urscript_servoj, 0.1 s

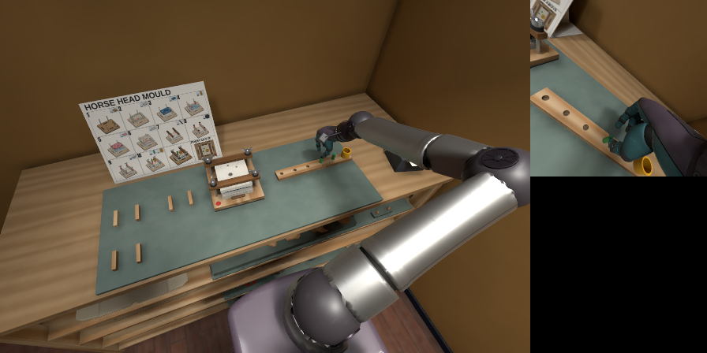R joints 80 63 64 92 -56 29 -7, 549 -282 95, 0 1 -100, 100 7 0, 11, tips 15 28 125, 15 66 125, 6 44 74, -10 40 66, -21 39 59. Torso joints 712. Base. Camera 13 126 751, 59 -20 -78, -32 -95 0
servoj([1.3890, 1.1031, 1.1219, 1.6128, -0.9856, 0.5102, -0.1272])
rq_move(225)
set_thumb([0.015, 0.028, 0.125])
set_index([0.015, 0.066, 0.125])
set_middle([0.006, 0.044, 0.074])
set_ring([-0.010, 0.040, 0.066])
set_little([-0.021, 0.039, 0.059])
set_torso([0.712])
set_base([0.000, 0.000, 0.0000])

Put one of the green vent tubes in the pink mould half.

servoj([1.4039, 1.1473, 1.1321, 1.5912, -0.9821, 0.5227, -0.1974])
set_index([0.015, 0.065, 0.125])
set_base([0.000, 0.000, -0.0003])
